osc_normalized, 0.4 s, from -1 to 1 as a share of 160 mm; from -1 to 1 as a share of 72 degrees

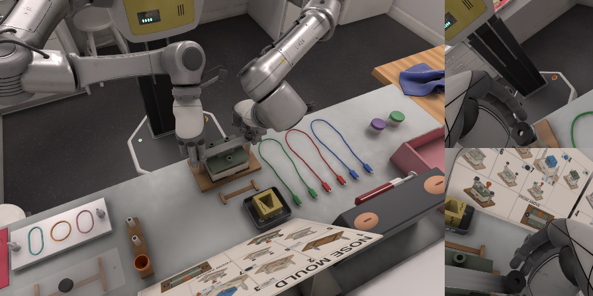R 592 -71 115, 2 1 -100, 93 -37 1, 34, tips 14 26 134, 26 75 135, 7 76 135, -11 43 71. L 591 79 114, 0 1 -100, 100 7 0, 34, tips 14 -26 134, 25 -76 136, 6 -76 135, -11 -43 71. Base. Camera 1002 -200 716, -53 26 -81, 42 91 1

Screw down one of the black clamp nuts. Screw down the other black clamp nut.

[0.001, -0.001, 0.000, 0.004, 0.000, 0.622, 0.35, 0.000, 0.000, 0.000, 0.000, 0.000, 0.000, 0.000, 0.000, 0.000, 0.000, 0.000, 0.000, -0.005, -0.001, 0.002, -0.001, 0.000, 0.621, 0.33, 0.000, 0.000, 0.000, 0.000, 0.000, 0.000, 0.000, 0.000, 0.000, 0.000, 0.000, 0.000, 0.000, 0.000, 0.000]
